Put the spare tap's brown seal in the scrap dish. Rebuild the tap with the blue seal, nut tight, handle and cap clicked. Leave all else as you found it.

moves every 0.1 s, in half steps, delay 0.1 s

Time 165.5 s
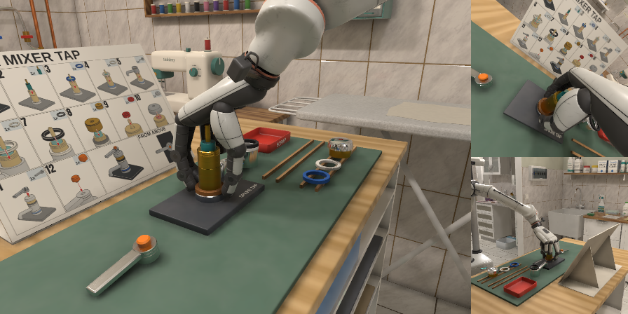C521 R488562385500600500416500554047t521531677i534600679m509600678r486557594l470555584e615463354

Rt500502499i499497499m500499499
Rt500506499i499495499m500498499r500500499l500500499
Rt501511498i500493498m500497498r500500496l501500496
Rt501512498m500496499l501501496
Rr500500496l501501496
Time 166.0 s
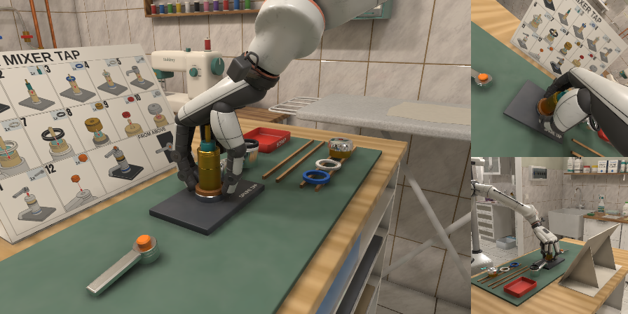C521 R488562385500600500416500554045t521532677i534598678m509599678r486557592l470555583e615463354

Ri499494499r500500496l501501496
Rr500500496
Rr500501496l501501497
Ri499493499r500501496l500501497
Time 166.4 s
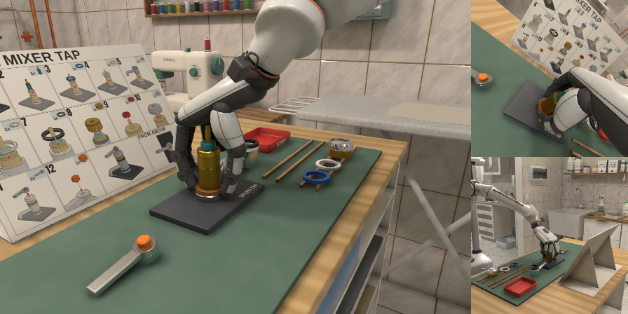C521 R489562385500600500416500554045t521532676i534598678m509599678r486557587l470557578e615463354

R502488500
R502470500r500501496l500501497
R502454500
R502444500
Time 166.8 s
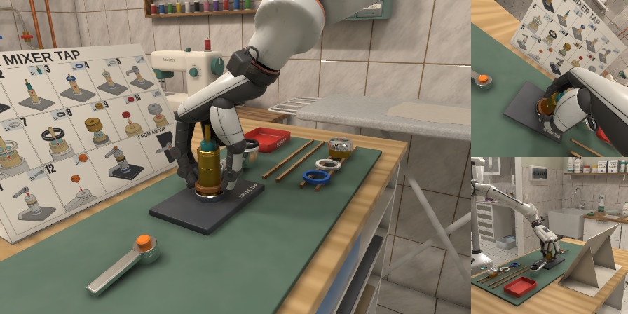C521 R488559385500600500416500554045t521532676i534598678m509599678r486558583l470558574e616463354

R502440500r499502498l500501499
R502440500
R502440500
R502440500r500502499
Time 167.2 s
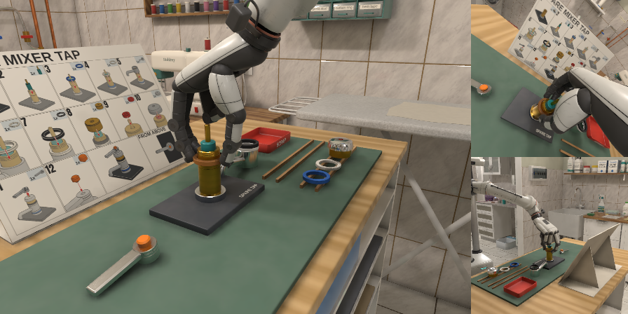C521 R488546385500600500416500554045t521532676i534598678m509599678r486560580l469559572e619462353

R504440502
R504440504
R507446514500504500500
R514454533500514500500
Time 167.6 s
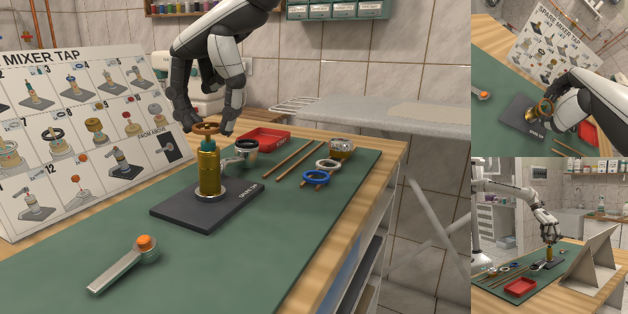C521 R489533385500600500416500554045t521532676i534598678m509599678r486561579l469559572e621461353

R525470559500524500500
R534486586500532500500
R539504598500540498500
R541514600502548498500
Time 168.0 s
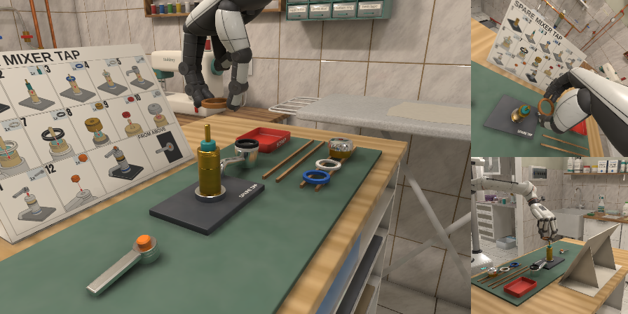C521 R493527397499600499426500568045t521532676i534598678m509599678r486561579l469559572e622461354

R539520600502550498500
R539522600502552498500
R539526600502552498500
R539528598502552498500
